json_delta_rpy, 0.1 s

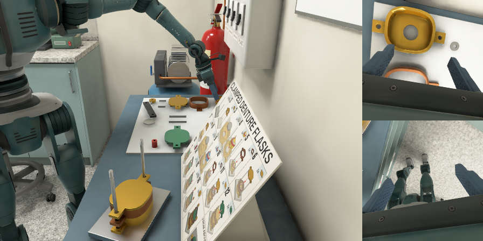R 377 -176 1226, 0 0 -100, 0 -100 0, 110. L 223 738 909, 31 28 -91, 72 -69 3, 96. Base. Camera 1038 -150 1347, -69 58 -43, 65 76 0

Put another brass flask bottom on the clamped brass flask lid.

{"left": {"position": {"x": 0.0, "y": 10.6, "z": -0.9}, "rotation": {"roll": 0.1, "pitch": -0.2, "yaw": 1.0}}}
